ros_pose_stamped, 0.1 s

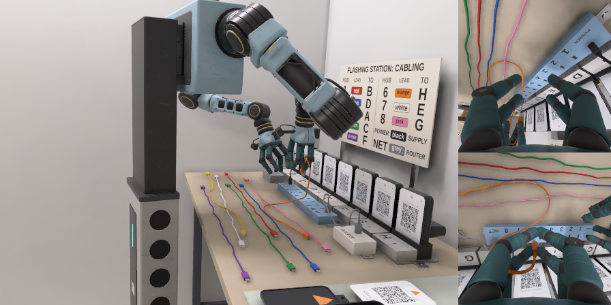R 350 -60 152, 2 15 -99, 16 98 15, 0, tips 19 0 129, 19 9 130, -19 9 131, -19 -9 131. L 363 82 113, 15 -48 -87, 95 31 0, 39, tips 18 27 131, 19 -28 131, -19 -28 131, -19 28 131. Base. Camera -344 -1075 407, 40 90 -18, 92 -40 3
right_pose: {position: {x: 0.3499, y: -0.0598, z: 0.1521}, orientation: {x: 0.081, y: 0.994, z: 0.076, w: 0.006}}
right_gripper: {position: 0.0000}
right_thumb: {thumb_x: 0.0185, thumb_y: 0.0000, thumb_z: 0.1289}
right_index: {index_x: 0.0186, index_y: 0.0093, index_z: 0.1298}
right_middle: {middle_x: -0.0186, middle_y: 0.0092, middle_z: 0.1312}
right_ring: {ring_x: -0.0186, ring_y: -0.0090, ring_z: 0.1308}
left_pose: {position: {x: 0.3625, y: 0.0825, z: 0.1129}, orientation: {x: 0.568, y: 0.782, z: -0.153, w: 0.208}}
left_gripper: {position: 0.0388}
left_thumb: {thumb_x: 0.0183, thumb_y: 0.0274, thumb_z: 0.1310}
left_index: {index_x: 0.0186, index_y: -0.0275, index_z: 0.1311}
left_middle: {middle_x: -0.0186, middle_y: -0.0278, middle_z: 0.1308}
left_ring: {ring_x: -0.0186, ring_y: 0.0275, ring_z: 0.1312}
base: {forward: 0.0000, left: 0.0000, turn_left: 0.000}

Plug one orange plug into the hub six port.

right_pose: {position: {x: 0.3609, y: -0.0688, z: 0.1286}, orientation: {x: 0.103, y: 0.995, z: 0.005, w: 0.000}}
right_gripper: {position: 0.0004}
right_thumb: {thumb_x: 0.0185, thumb_y: 0.0224, thumb_z: 0.1125}
right_index: {index_x: 0.0186, index_y: -0.0274, index_z: 0.1023}
right_middle: {middle_x: -0.0186, middle_y: -0.0304, middle_z: 0.1003}
right_ring: {ring_x: -0.0186, ring_y: 0.0298, ring_z: 0.1008}
left_pose: {position: {x: 0.3622, y: 0.0822, z: 0.1130}, orientation: {x: 0.568, y: 0.782, z: -0.153, w: 0.208}}
left_thumb: {thumb_x: 0.0183, thumb_y: 0.0272, thumb_z: 0.1310}
left_index: {index_x: 0.0186, index_y: -0.0272, index_z: 0.1310}
left_middle: {middle_x: -0.0186, middle_y: -0.0285, middle_z: 0.1308}
left_ring: {ring_x: -0.0186, ring_y: 0.0276, ring_z: 0.1311}
